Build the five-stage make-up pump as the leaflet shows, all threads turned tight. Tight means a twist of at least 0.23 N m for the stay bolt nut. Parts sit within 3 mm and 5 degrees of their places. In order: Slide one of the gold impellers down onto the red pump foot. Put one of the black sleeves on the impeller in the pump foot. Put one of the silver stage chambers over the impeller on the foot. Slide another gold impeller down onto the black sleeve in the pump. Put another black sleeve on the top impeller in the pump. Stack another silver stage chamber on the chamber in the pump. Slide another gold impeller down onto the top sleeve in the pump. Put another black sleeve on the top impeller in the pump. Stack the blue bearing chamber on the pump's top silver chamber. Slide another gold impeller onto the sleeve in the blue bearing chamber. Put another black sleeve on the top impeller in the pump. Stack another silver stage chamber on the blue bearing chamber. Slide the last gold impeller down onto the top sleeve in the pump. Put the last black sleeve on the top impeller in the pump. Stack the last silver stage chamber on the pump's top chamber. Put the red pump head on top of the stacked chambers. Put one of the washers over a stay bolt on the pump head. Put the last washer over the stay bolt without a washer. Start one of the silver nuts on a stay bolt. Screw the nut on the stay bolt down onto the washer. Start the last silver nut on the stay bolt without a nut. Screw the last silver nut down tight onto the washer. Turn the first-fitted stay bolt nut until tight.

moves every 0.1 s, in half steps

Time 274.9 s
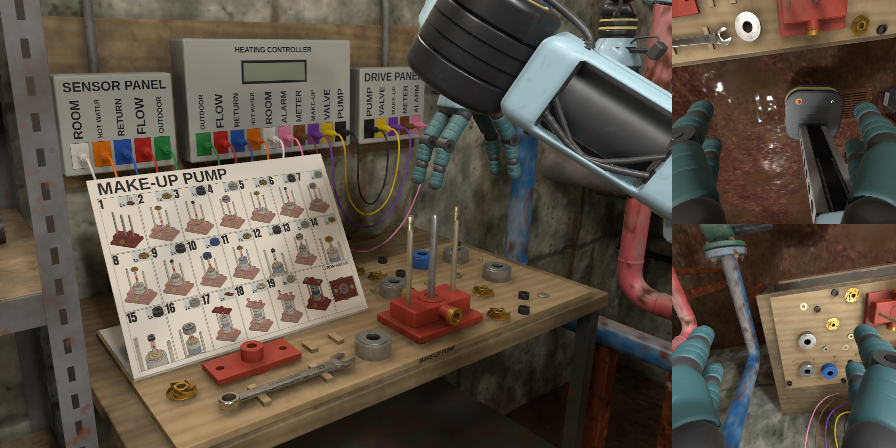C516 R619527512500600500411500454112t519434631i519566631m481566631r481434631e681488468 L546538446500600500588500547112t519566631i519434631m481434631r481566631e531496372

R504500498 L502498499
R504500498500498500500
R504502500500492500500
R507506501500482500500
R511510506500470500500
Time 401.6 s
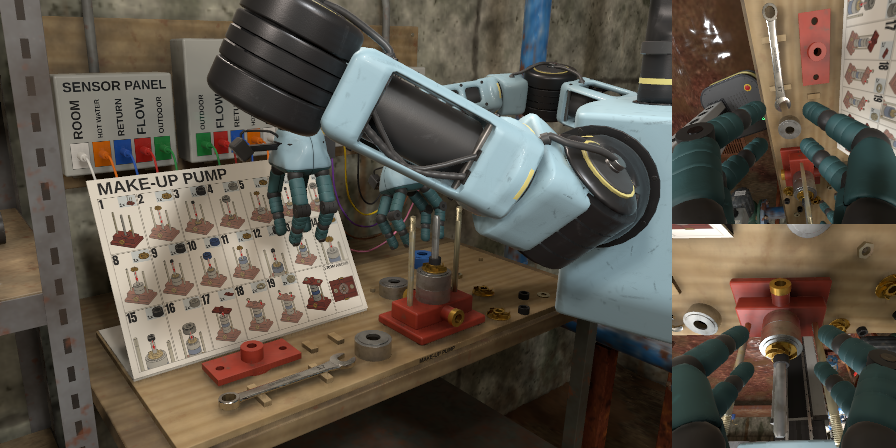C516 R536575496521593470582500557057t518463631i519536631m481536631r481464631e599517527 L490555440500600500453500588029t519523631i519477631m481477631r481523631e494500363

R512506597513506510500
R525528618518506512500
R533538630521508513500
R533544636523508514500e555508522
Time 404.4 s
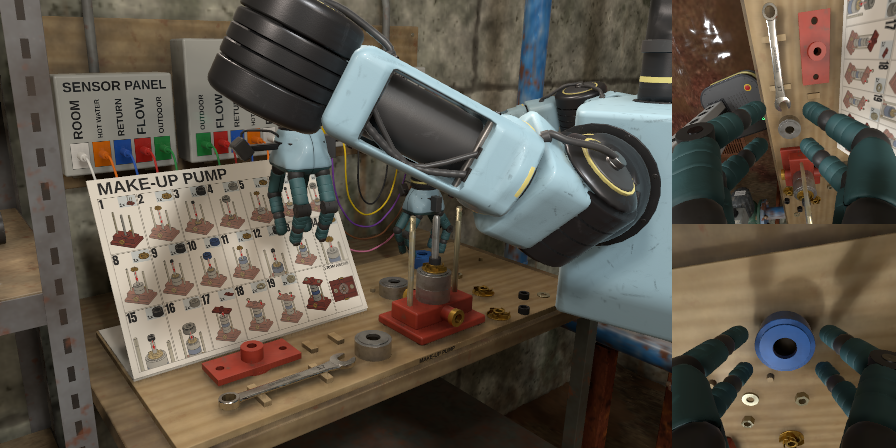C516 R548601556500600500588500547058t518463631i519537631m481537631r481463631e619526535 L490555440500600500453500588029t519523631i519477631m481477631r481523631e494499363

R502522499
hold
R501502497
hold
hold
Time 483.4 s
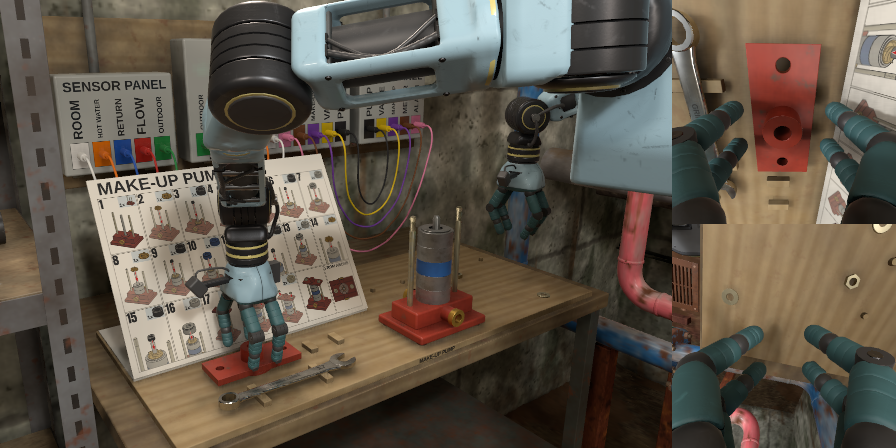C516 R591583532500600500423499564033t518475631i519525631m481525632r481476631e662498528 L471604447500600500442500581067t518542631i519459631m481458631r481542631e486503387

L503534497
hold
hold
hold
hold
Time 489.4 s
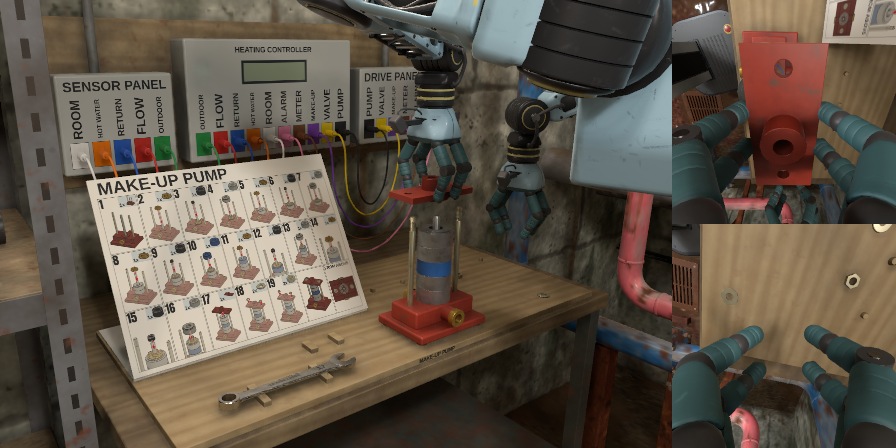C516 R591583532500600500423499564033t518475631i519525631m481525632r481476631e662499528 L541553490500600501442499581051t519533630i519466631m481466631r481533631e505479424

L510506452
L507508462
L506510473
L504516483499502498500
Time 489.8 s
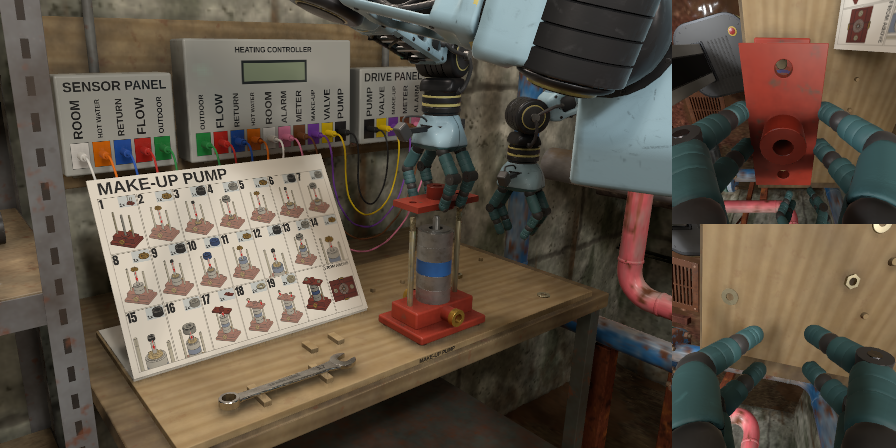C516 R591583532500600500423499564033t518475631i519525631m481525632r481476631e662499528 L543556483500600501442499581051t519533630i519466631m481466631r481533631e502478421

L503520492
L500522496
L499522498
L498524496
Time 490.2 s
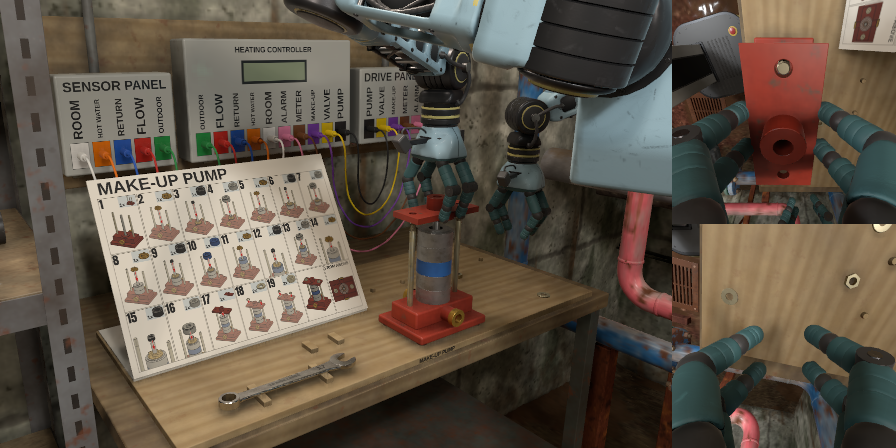C516 R591583532500600500423499564033t518475631i519525631m481525632r481476631e662499528 L542560483501600501442500582051t519533630i519466631m481466631r481533631e502480422

L500526496t499468489
L500526496
L501522497
L501512497
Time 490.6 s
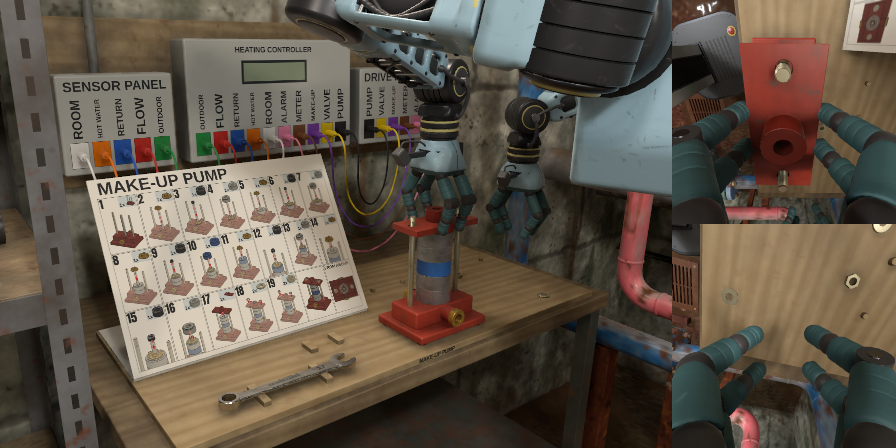C516 R591583532500600500423499564033t518475631i519525631m481525632r481476631e662499528 L542565483501600501442500582051t518533630i519466631m481466631r481533631e502483422

hold
Li501551473m501551473
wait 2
Rt500498500i500502500m500502500r500498500
Rt500488502i500512502m500512502r500488502
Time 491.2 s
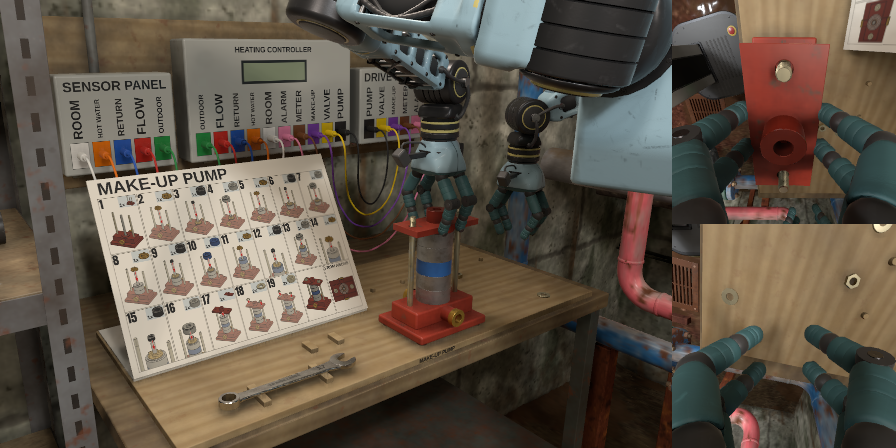C516 R591583532500600500423499564035t518474631i519525631m481525632r481475631e662499528 L543565483501600500442500582051t518533630i519466631m481466631r481533631e502483423

Rt500473503i500527503m500527503r500473503
Rt500465500i500536500m500536500r500464500
Rt500470498i500532498m500532498r500468498
Rt500482497
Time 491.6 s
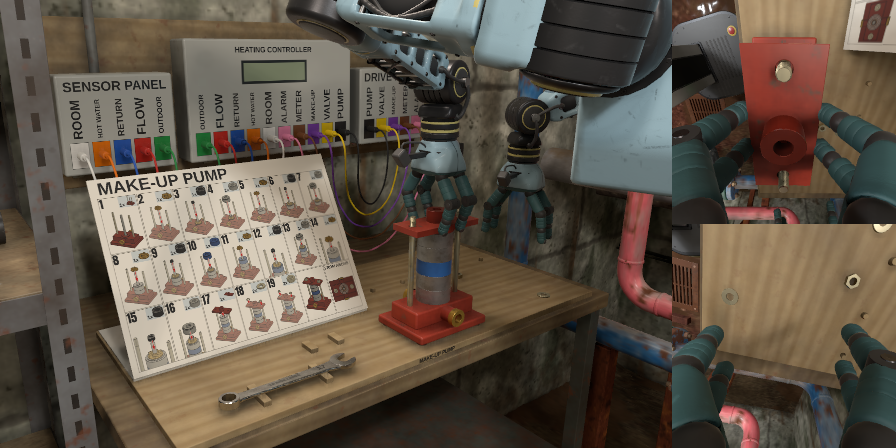C516 R591583532500600500423499564105t518438633i519560633m481560633r481440633e662499528 L543565483501600500442500582051t518533630i519466631m481466631r481533631e502483423

hold
hold
Rm500501499
L501496497500500500500
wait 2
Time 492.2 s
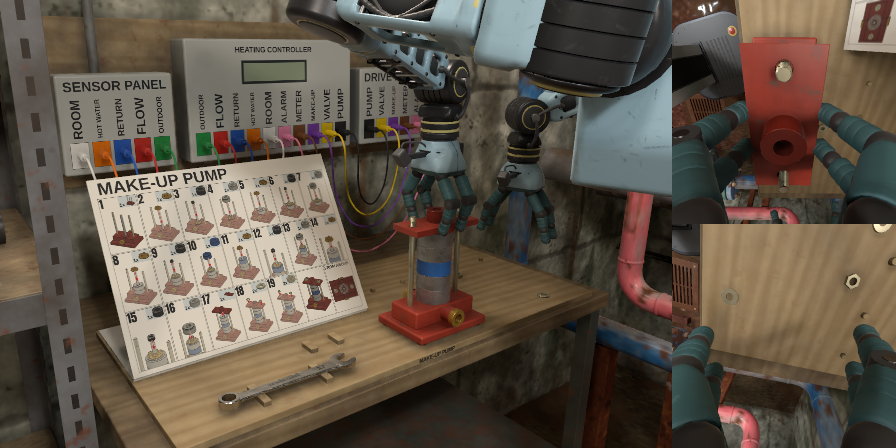C516 R591583532500600500423499564112t518434632i519566632m481566631r481434631e662499528 L543565483501600500442501582051t518533630i519466631m481466631r481533631e502483423

hold
L500496496500500500500
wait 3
R511512486499500498500t500507500i500493500m500493500r500507500 L501502497503498501500t501476494i500539485m500539485r500462486
R521528473t500512500i500488500m500488500r500512500 L500504496t500493499i500512498m500512498r500488498
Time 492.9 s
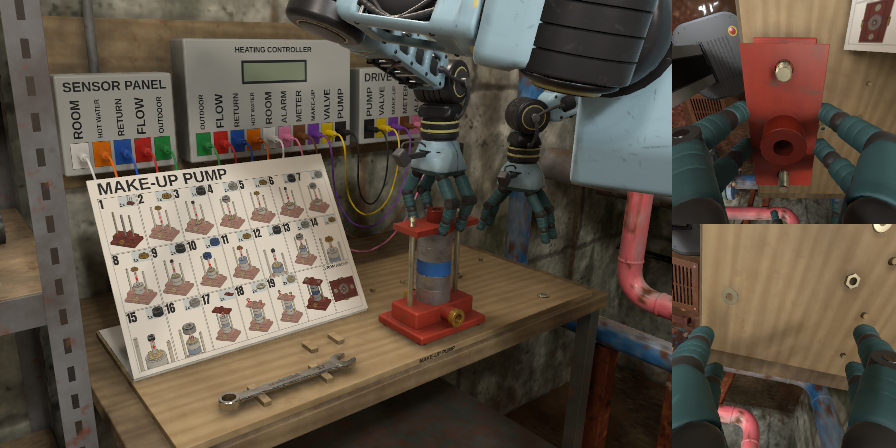C516 R591583532500600500423500564112t518435632i519565632m481565631r481435632e662499528 L543565483501600500442501582051t518533630i519466631m481466631r481533631e502483423

R537550455 L500504496503496501500t500501500i500499500m500499500r500501500
R548566444t500510499i500490499m500489499r500510499 Lt500503500i500497500m500497500r500503500
R552574438t500510499i500490499m500489499r500510499 Lt500505500i500495500m500495500r500505500
R552574440t500510498i500490499m500489497r500510498 L499498498500498500500t500507500i500492500m500493500r500508500
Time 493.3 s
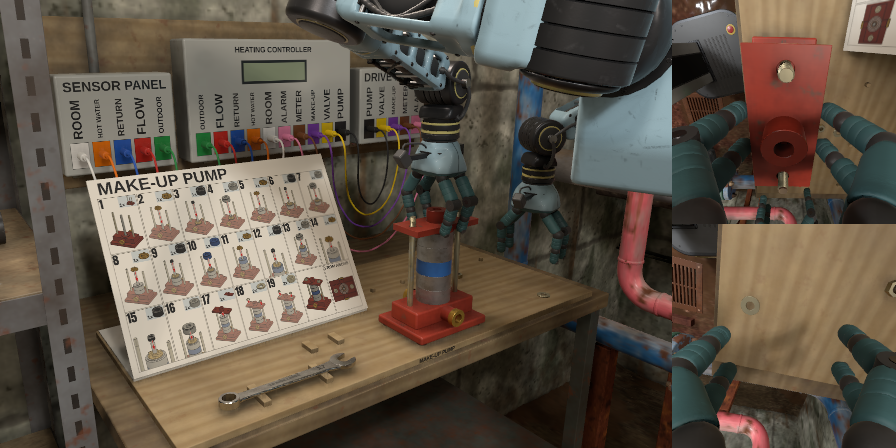C516 R597592525500600500423500564089t518448631i519553631m481552631r481447631e664500527 L543565483501600501441500581057t518536630i519464631m481463631r481536631e502483423

R540564452t500511490i500489492m500488489r500511492 L501478497500500500500t500507500i500494500
R528552468t500515485i500487487m500484484r500514486 L498456496500504500500t500503500i500497500m500497500r500504500
R512532484t500516484i500483483m500485484r500516483 L488446488500508500500t500501501r500501500
R505516491t500512487i500486485m500488487r500514485 L471448478500510500500
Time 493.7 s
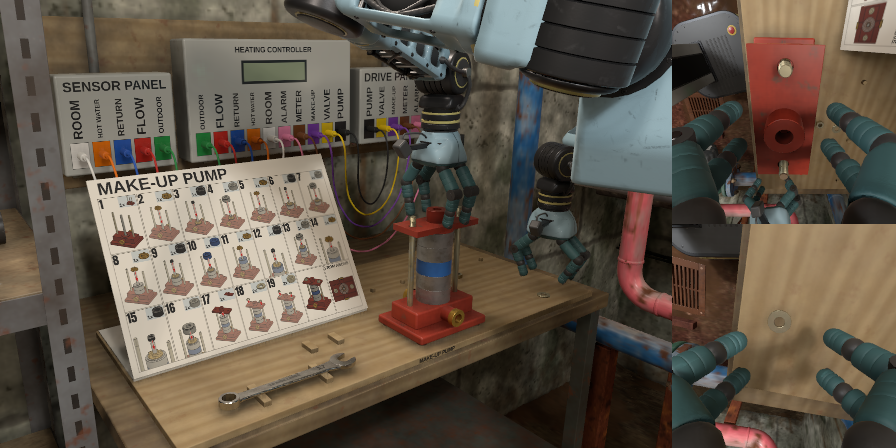C516 R604603518500600500423500564052t518467618i519536621m481533618r481465620e664502527 L542560483501600501442500582068t518543630i519458631m481458631r481542631e502481421

Rt500509491i500490489m500491491r500510489 L440466457500516500500
Rt500508495i500492493m500491495r500509494 L414484437501524502500
Rt500502499i500497498m500497499r500503499 L393504420501534502500
Rt500508495i500487493m500488493r500513493 L387518412498542501500
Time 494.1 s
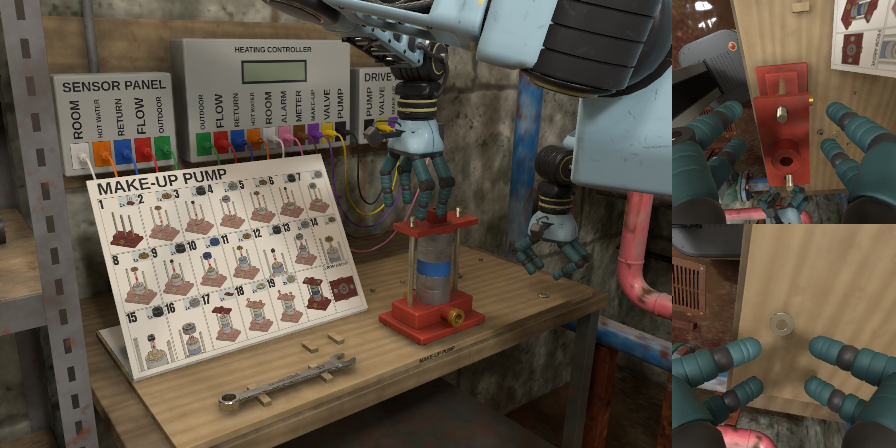C516 R604604518500600500423500564032t518477609i519525610m481524610r481475610e664503527 L532556476501600502450499587069t518543631i519458631m481458631r481542631e494479409

Rt500502500i500497499m500498499r500503499 L386536410498550501500
Rt500502499i500497498m500497498r500503498 L392550412498556501500
Rt500498502i500502502m500503502r500497502 L396562412499558503500e472526405
L397568414499560503500
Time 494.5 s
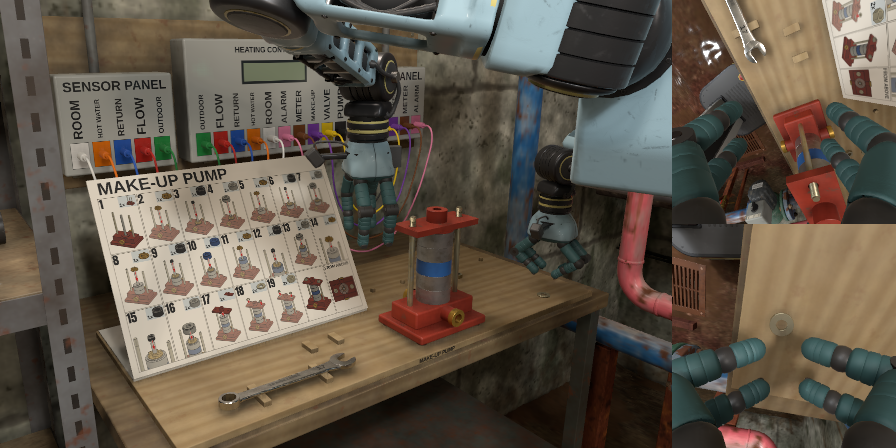C516 R604604518500600500423500564024t518480608i519520608m481519608r481481608e664503527 L511564460501600501481499598069t518543631i519458631m481458631r481542631e487483391

Ri500501501 L400570415499562503500
L400572415499562503500
L403570418499562503500
L409566422499558503500
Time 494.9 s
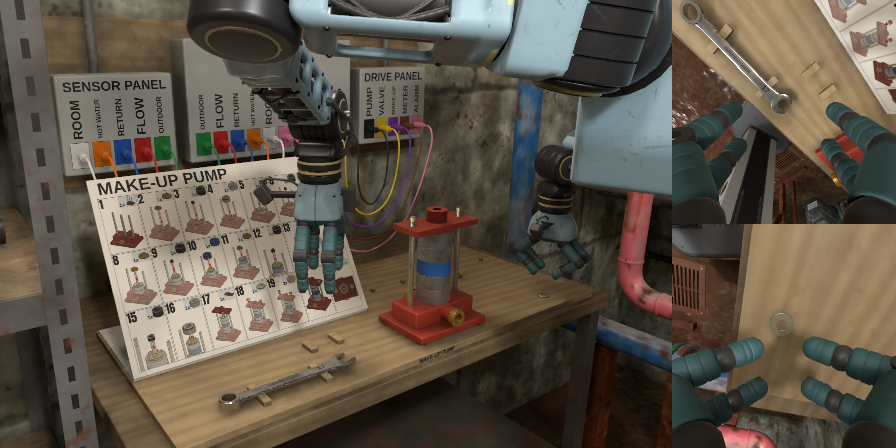C516 R603604518500600500423500564026t518479609i519521609m481521609r481479609e664502527 L496574448501600501512499599069t518543631i519458631m481458631r481542631e485488377

L424554437501548502500
L443540451501536502500
L467522471501522502500
hold
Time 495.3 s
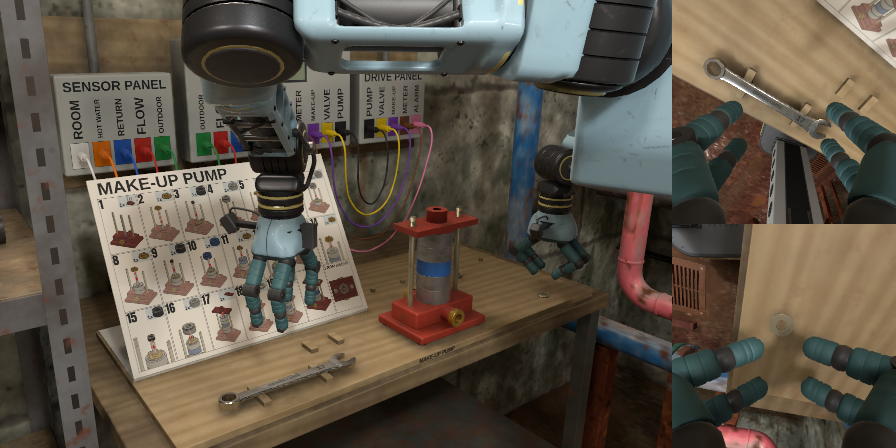C516 R603604518500600500423500564026t518479609i519521609m481521609r481479609e664502527 L484583437501600501539499592068t518543631i519458631m481458631r481542631e485492370

hold
hold
hold
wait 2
L503498501
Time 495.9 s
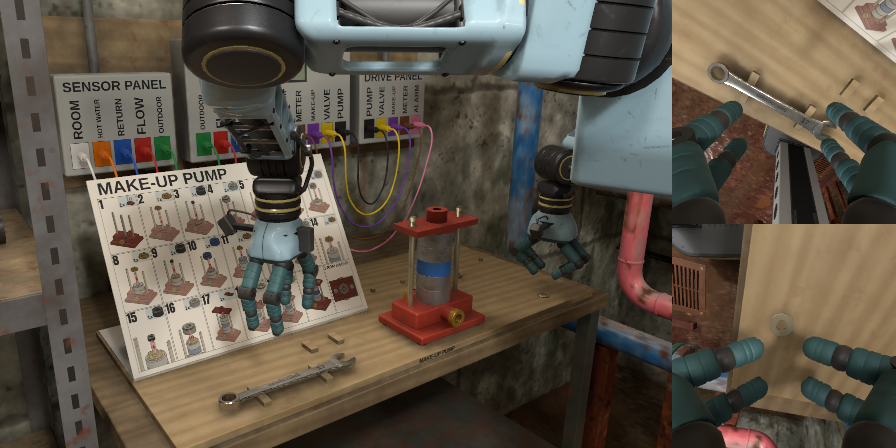C516 R603604518500600500423500564026t518479609i519521609m481521609r481479609e664503527 L483584437500600501540499591068t518543631i519458631m481458631r481542631e485492369

hold
hold
L500500500
hold
hold
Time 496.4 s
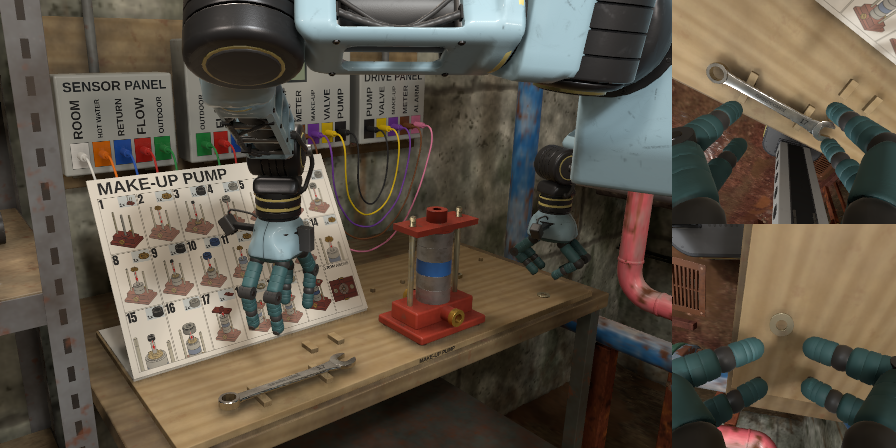C516 R603604518500600500423500564026t518479609i519521609m481521609r481479609e664503527 L483584437500600501540499591068t518543631i519458631m481458631r481542631e485492370

hold
R504512498
R505524498
R505536498
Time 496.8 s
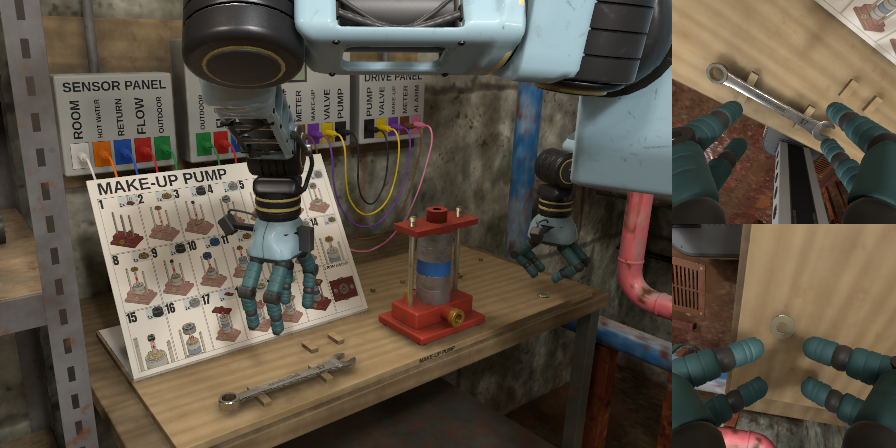C516 R604605518500600500423500564026t518479609i519521609m481521609r481479609e663503527 L483584437500600501540499591068t518543631i519458631m481458631r481542631e485492370

R505540498
R503540497
R503534497
R501522497
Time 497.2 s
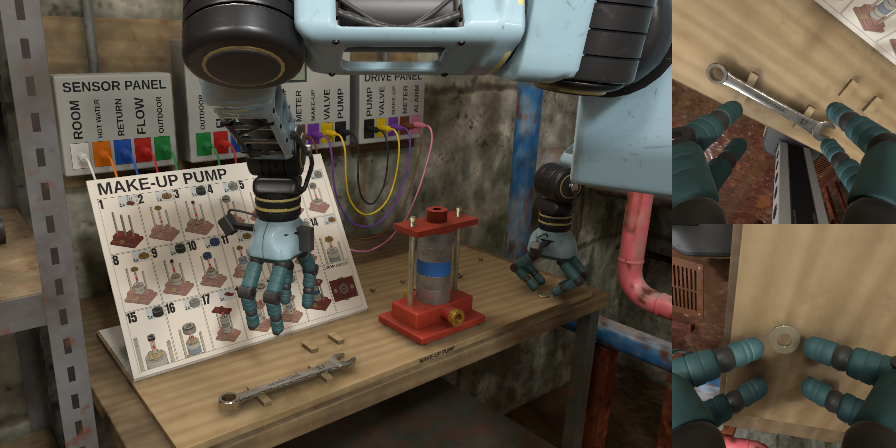C516 R604613517501600500423501564026t518479609i519521609m481521609r481479609e660506528 L483584437500600501540499591068t518543631i519458631m481458631r481542631e485492370

hold
hold
hold
Rt500505500i500495500m500495500r500505500
hold
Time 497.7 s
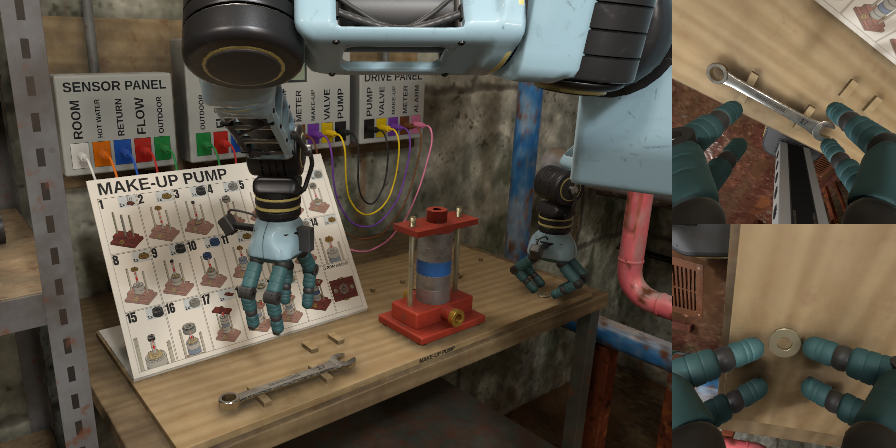C516 R604613517500600500423500564024t518479609i519520609m481521609r481480609e659506529 L483584437500600501540499591068t518543631i519458631m481458631r481542631e485492370

Rt500505500i500495500m500495500r500505500
Rt500505500i500495500m500495500r500505500
Rt500505500i500495500m500495500r500505500
Rt501500500i500499500m500495500r500505500
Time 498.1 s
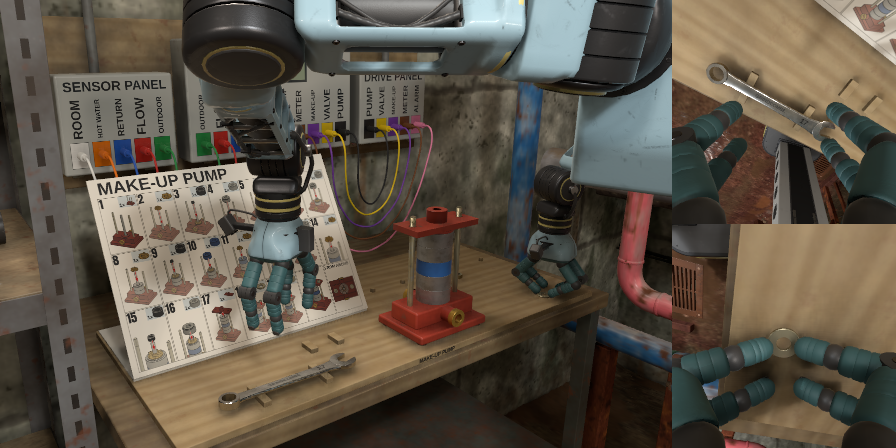C516 R604613517500600500423500564013t518486609i519515609m481514609r481486609e659506529 L483584437500600501540499591068t518543631i519458631m481458631r481542631e485492370

Rt500499500i500501500m500495500r500505500
Rm500495500r500505500
Rm500495500r500505500
Rm500495500r500505500
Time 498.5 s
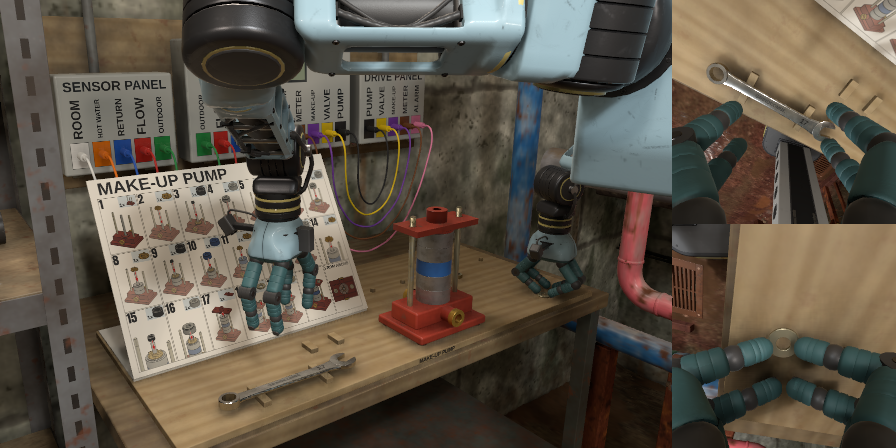C516 R604613517500600500423500564014t518485609i519515609m481509609r481491609e659506529 L483584437500600501540499591068t518543631i519458631m481458631r481542631e485492370

Rm500497500r500503500
Rt500502499i500497498m500499498r500502498
Ri500495498m500498497r500502497
Rt500503499m500497497r500503497
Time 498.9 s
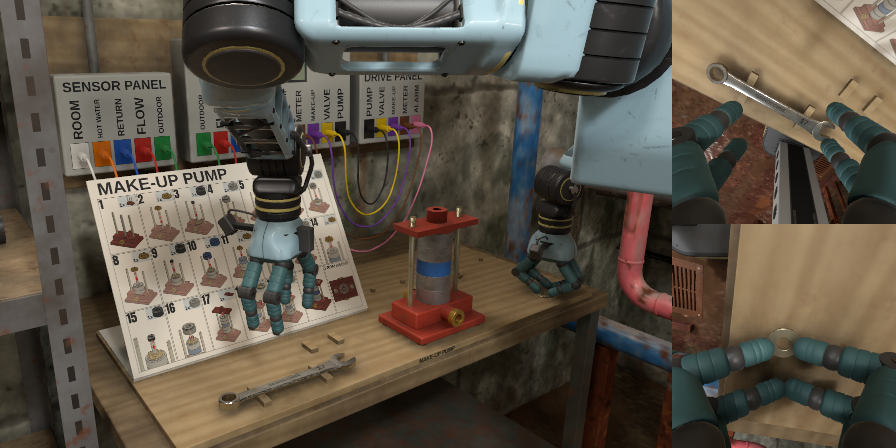C516 R604613517500600500423500564012t518486608i519514608m481507608r481494609e659506529 L483584437500600501540499591068t518543631i519458631m481458631r481542631e485492370

Rt500503499i500495498r500503497
Rt500504498i500495497m500496497r500504497
Ri500494497m500496497
Ri500493496m500495497r500505497
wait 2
R499478498t500505497r500505496
R491452495501500502500
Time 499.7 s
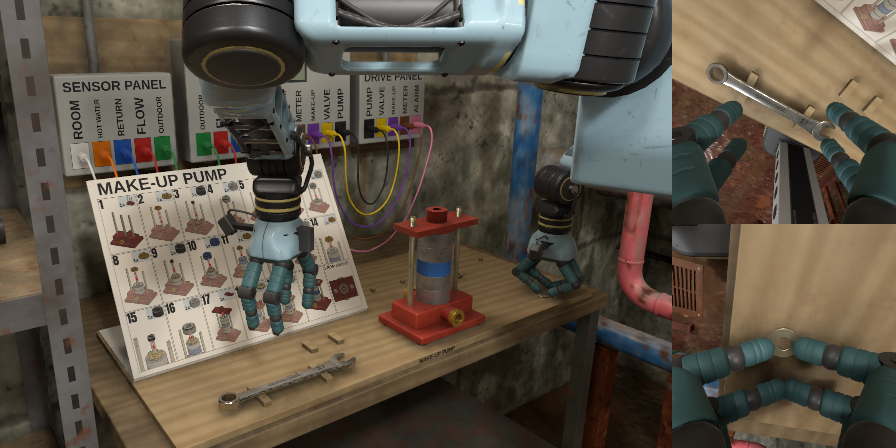C516 R604613517500600500423500564012t518486609i519514609m481506608r481494608e659506529 L483584437500600501540499591068t518543631i519458631m481458631r481542631e485492370

R469422483
R446406471
R427396462
R415392456
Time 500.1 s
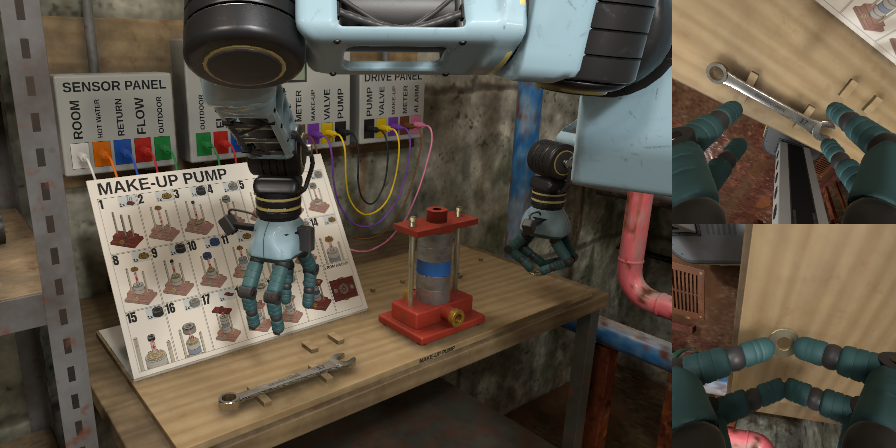C516 R599601515499600500423499564011t518486608i519514609m481506608r481494608e660503529 L483584437500600501540499591068t518543631i519458631m481458631r481542631e485492370

R411390456e438490527
R410388454e426486530 Le499494503
R410388454e417484530
R412390453e409480527
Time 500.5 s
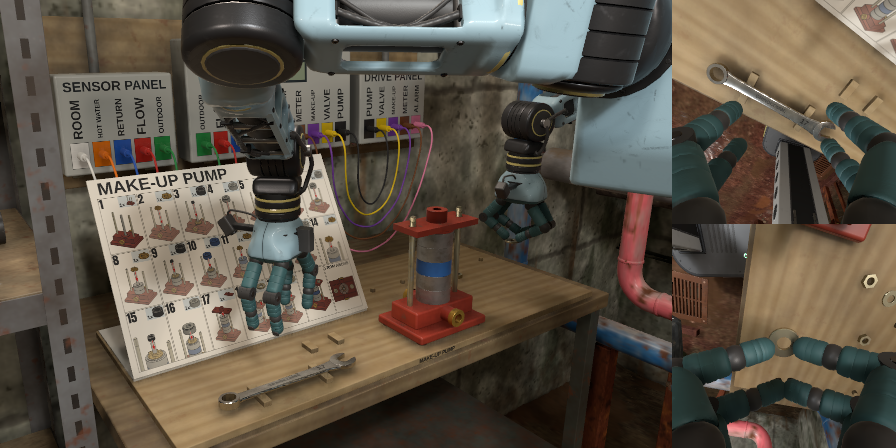C516 R582580507499600500423499564011t518486608i519514609m481506608r481494608e650501533 L483584437500600501541499591068t518543631i519458631m481458631r481542631e485491370

R412390453e400478522
R412392453e396470517
R412396453
R415406456i500492495
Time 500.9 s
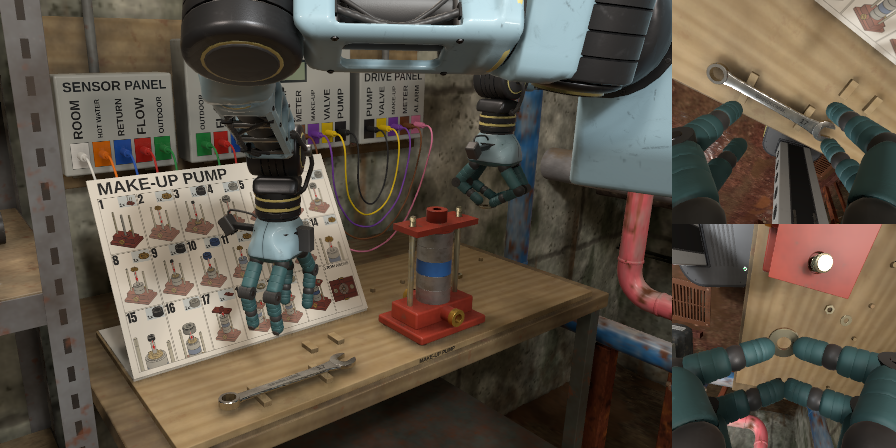C516 R569565501500600501423499564011t518486608i519514609m481506608r481494608e633497536 L483584437500600501541499591068t518543631i519458631m481458631r481542631e485491370

R431428462498500501500
R449454472
R471476484 L504498498
hold
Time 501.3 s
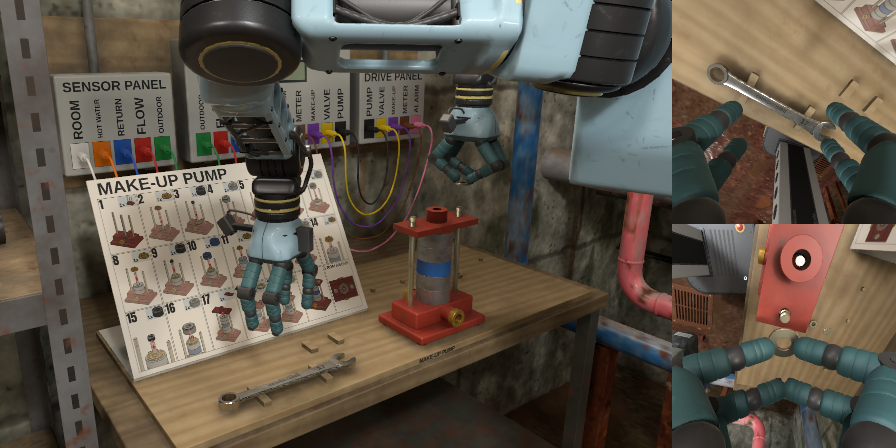C516 R557553495500600500423500564011t518486608i519514609m481506608r481494608e622494536 L483584437500600501541499591068t518543631i519458631m481458631r481542631e485491370

R498498496
hold
hold
hold
hold
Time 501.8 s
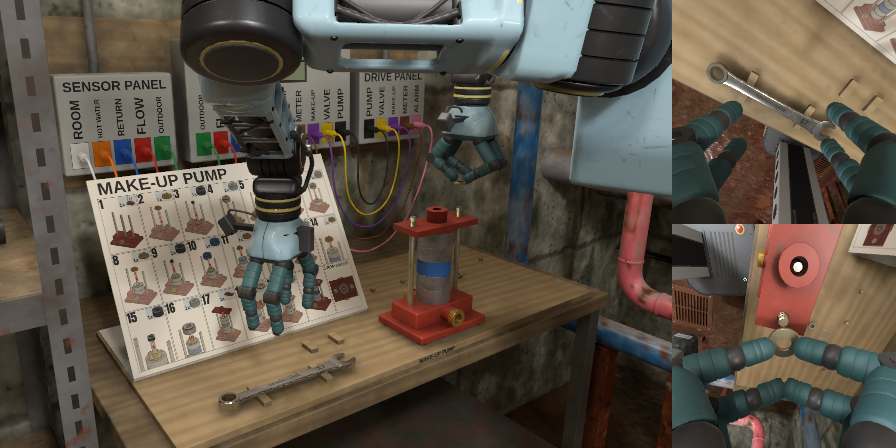C516 R556553494499600500423500564011t518486608i519514609m481506608r481494608e621494536 L483584437500600501540499591068t518543631i519458631m481458631r481542631e485491370

hold
R505500502
hold
hold
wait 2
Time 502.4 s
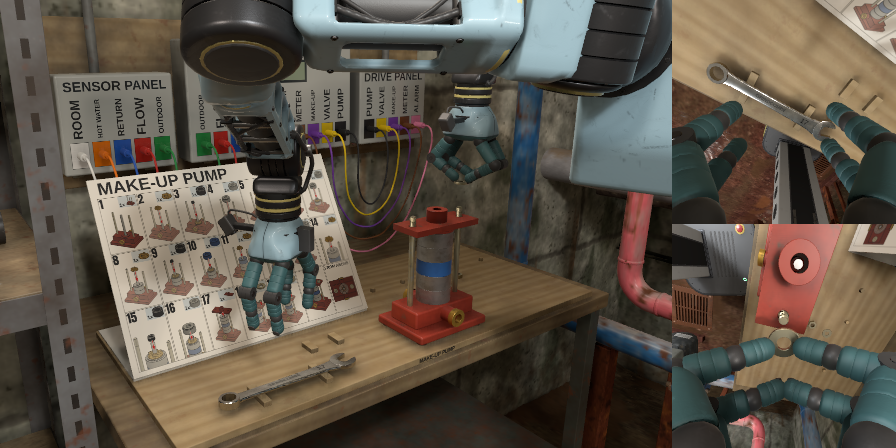C516 R557553495499600500423500564011t518486608i519514609m481506608r481494608e622494536 L483584437500600501540499591068t518543631i519458631m481458631r481542631e485491370

R501514497
R500528496
R500536496
R501534497
